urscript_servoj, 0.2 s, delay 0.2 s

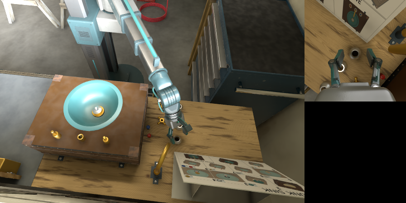R joints 60 84 130 130 7 -54 166, 480 -707 65, 33 -38 -87, -75 -66 0, 64. Torso joints 632. Camera 362 -970 823, -3 49 -87, 99 11 3
servoj([1.0503, 1.4594, 0.130, 0.130, 0.1151, -0.9461, 2.9020])
rq_move(85)
set_torso([0.632])

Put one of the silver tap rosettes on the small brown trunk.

servoj([1.0489, 1.4231, 0.131, 0.132, 0.1172, -0.9099, 2.8985])
